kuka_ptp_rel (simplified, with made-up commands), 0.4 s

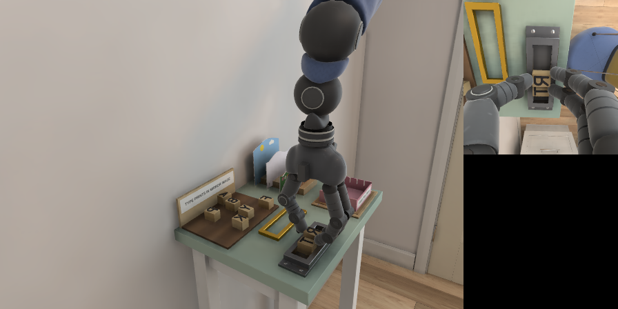R joints 123 18 -121 134 -57 10 14, 513 -30 40, 1 -2 -100, -99 -10 -1, 24, tips 0 -24 176, 15 24 178, -15 23 178. Torso joints 572. Camera 215 443 409, 69 -63 -36, -69 -72 -5

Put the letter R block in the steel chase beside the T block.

PTP_REL {A1 -0.70, A2 -0.40, A3 -0.17, A4 -0.27, A5 0.04, A6 -0.65, A7 0.05}
GRIP(9.7)
